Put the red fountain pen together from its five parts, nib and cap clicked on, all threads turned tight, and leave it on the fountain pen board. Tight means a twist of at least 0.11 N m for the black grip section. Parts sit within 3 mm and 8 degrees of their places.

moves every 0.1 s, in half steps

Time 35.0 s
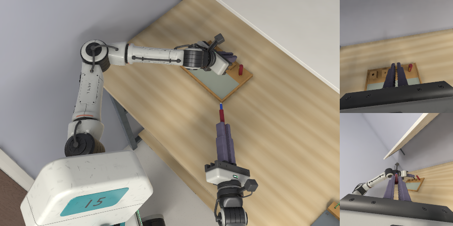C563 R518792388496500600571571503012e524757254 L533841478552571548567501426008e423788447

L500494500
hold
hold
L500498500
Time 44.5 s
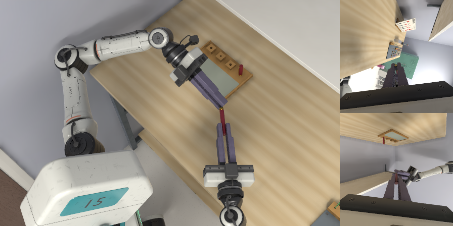C563 R518792387496500600404473496012e532790246 L519793403565535432550413503009e403790446

R498498501497500608500
R500500503499500607500
R500500503497500605500
R500498503496500606500
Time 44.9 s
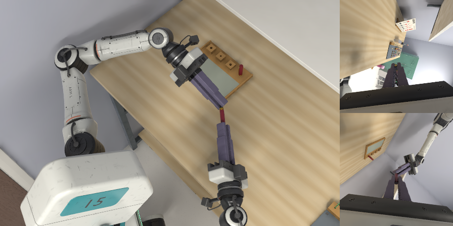C563 R518792387496500600453412498012e531795246 L519793403565535432550413502009e403790446

R500498503496500606500
R500500503497500605500
R500500503497500605500
R498498501496500606500 L499500496
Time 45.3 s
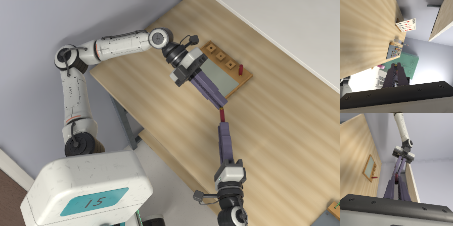C563 R518792387496500600531405501012e531802246 L519794403565535432550413502009e403790446

R498498501496500606500
R500500503499500607500
R500500503499500607500
R500500503497500605500
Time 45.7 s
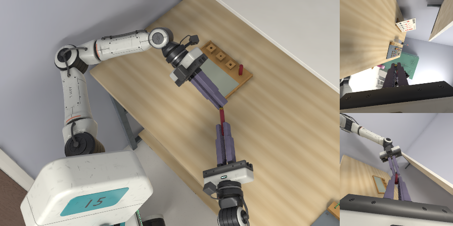C563 R518792387497500600590456503012e529812248 L519793403565535432550413502009e403790446

R500500503497498605500
R500500503499498607500
R500500503496500606500
R498500501496500606500
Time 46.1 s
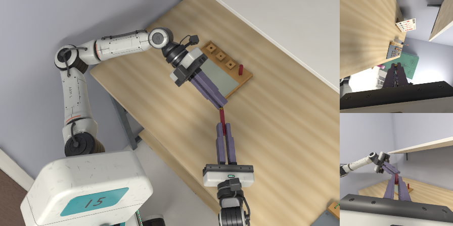C563 R518792387496501600594534503012e524825253 L519793403565535432550413502009e403790446

R500500503499500607500
R500500503499500607500
R500500503497500605500
R500500503497500598500
